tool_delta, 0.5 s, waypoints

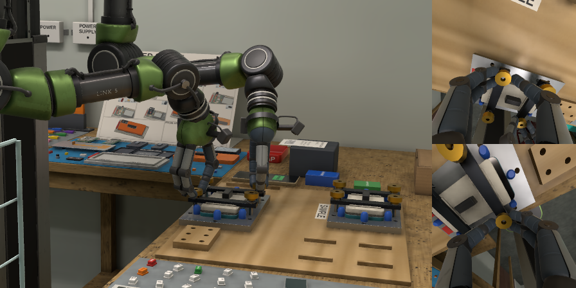R -31 348 1301, -2 100 0, -63 -1 -78, 22, tips 0 -21 145, 12 18 146, -12 17 146. L 97 348 1354, 0 100 1, -1 1 -100, 22, tips 0 20 144, 12 -18 146, -12 -18 146. Base. Camera 411, 1 20 98, 100 -3 0

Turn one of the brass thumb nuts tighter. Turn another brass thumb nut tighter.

R501498500501501493480t500524490i500480492m500482493 L500500500500500494481t500479491i500519492m500518493 B500500500
